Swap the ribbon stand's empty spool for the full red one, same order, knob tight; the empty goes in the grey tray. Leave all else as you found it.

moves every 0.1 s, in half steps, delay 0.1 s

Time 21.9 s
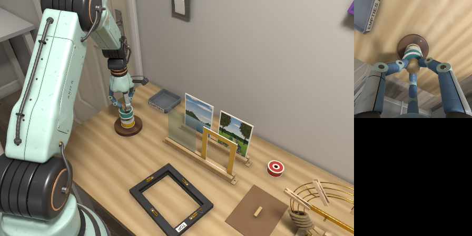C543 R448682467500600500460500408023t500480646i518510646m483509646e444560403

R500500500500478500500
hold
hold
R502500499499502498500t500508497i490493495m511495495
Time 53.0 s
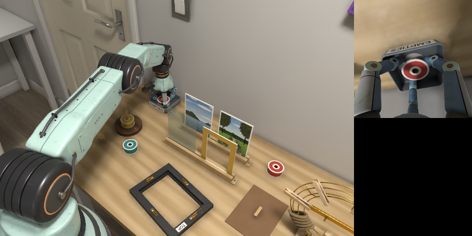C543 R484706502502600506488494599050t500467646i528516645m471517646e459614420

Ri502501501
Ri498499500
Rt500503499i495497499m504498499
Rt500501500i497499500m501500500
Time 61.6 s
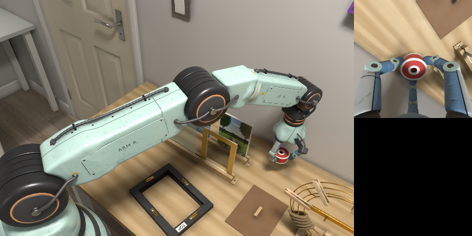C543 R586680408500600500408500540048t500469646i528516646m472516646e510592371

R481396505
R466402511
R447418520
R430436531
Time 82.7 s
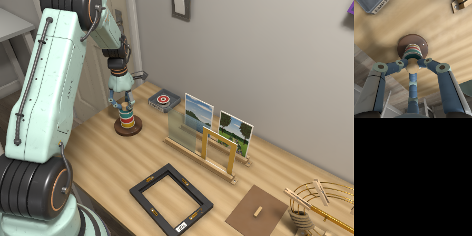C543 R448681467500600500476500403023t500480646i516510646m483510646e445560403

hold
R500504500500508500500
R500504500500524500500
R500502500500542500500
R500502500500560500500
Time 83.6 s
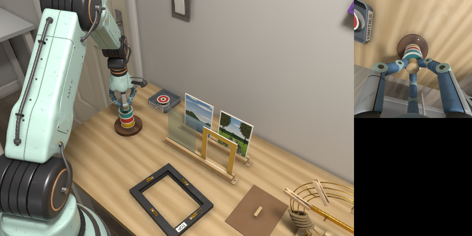C543 R448681467500600500416500445023t500480646i516509646m483510646e444560403

R500502500500602500500
R500504500502600499500
R500502500502600499500
R500502500500602500500
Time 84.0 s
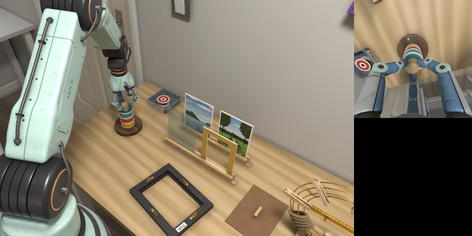C543 R448681467500600501402500519023t500480646i516509646m483510646e444560403

R500502500500602500500i476485484
R500502500500602500500
R500502500500602500500
R500502500500602500500
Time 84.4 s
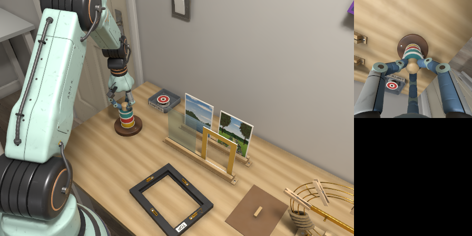C543 R448681467500600500444499583023t500480646i516509646m483510646e445560403

R500502500500604500500
R500502500500602500500
R500502500499602498500
R500502500499602498500
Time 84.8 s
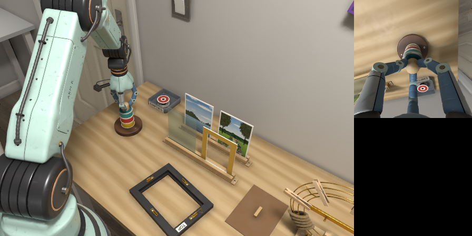C543 R448681467500600500519500598023t500480646i516509646m483510646e444560403

R500502500500602500500
R499502498500602500500
R499502498500602500500
R500502500500602500500
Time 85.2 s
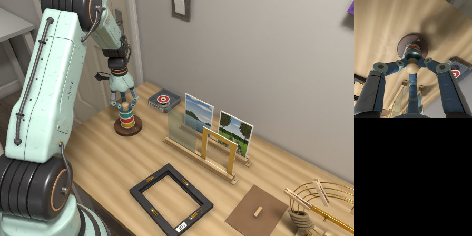C543 R448681467500600500582500557023t500480646i516509646m484510646e445560403

R500502500500602500500
R499502498500602500500
R499502498500602500500
R499502498500602500500
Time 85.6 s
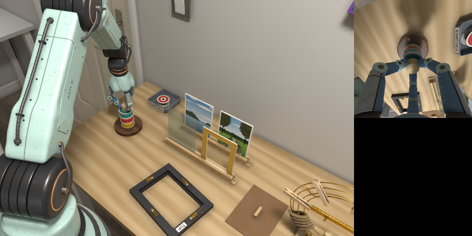C543 R448681467500600500599500483023t500480646i516509646m484510646e445560403

R499502498500604500500
R499502498500602500500
R500502500500602500500
R500502500500602500500
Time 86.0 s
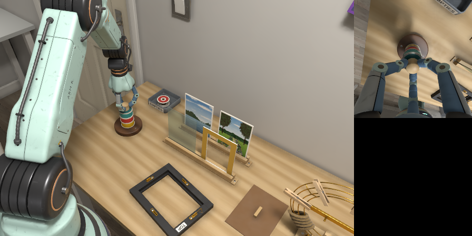C543 R448681467500600500558500418023t500480646i516509646m484510646e445560403

R500502500500578500500
R500502500500538500500
hold
hold
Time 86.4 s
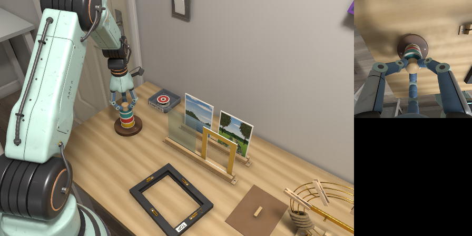C543 R448681467500600500515500401023t500480646i516509646m484510646e445560403

R500502500500496500500t500515493i481489489m519488488
R500502500498494501500t500505498i493496497m507496497
R500502500498490501500t500499500i501500500m499501500
R500502500500482500500t500497500i503501500m498502500
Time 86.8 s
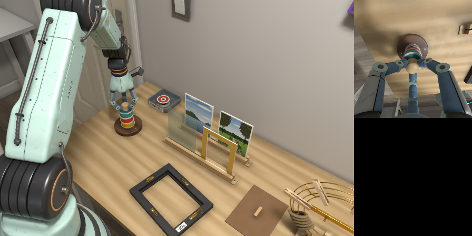C543 R448681466500600500518500402024t500479646i517509646m483510646e445560403

R498502501500468500500t500497500i503502500m497502500
R498502501500448500500i502501500
R500500500500426500500m499501500
R500500500500408500500t500501500
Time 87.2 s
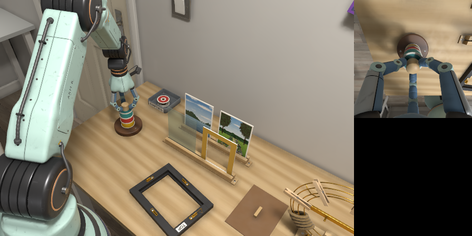C543 R448682467500600500547500412031t500475646i520511646m480512646e444560403

R500500500500398500500
R500500500498398501500t500500499i502501500m499501500
R500500500498398501500t500499500
R500500500501398502500
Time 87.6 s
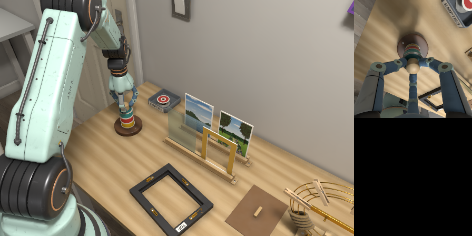C543 R448682467500600499595500469032t500476646i521512646m480512646e444560403

R500500500501398502500m499500500
R500500500498400501500m499500500
R500502500498398501500t500499500i501501500
R500500500500396500500
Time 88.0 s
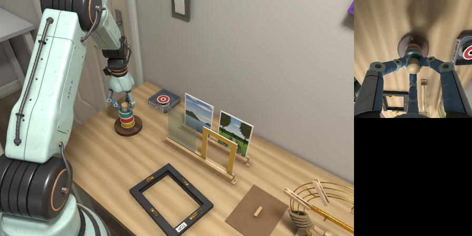C543 R448682467500600500590500544034t500475646i522512646m479513646e445560403

R500500500500396500500m499500500
R500500500500398500500
R500500500498398501500
R500500500498400501500
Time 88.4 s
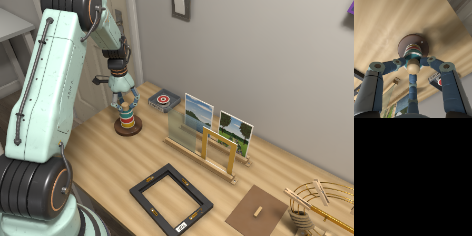C543 R448682467500600500523500597036t500474646i522513646m478513646e444560403

R500502500500398500500
R500500500500398500500
R498500501500398500500
R500500503498396501500
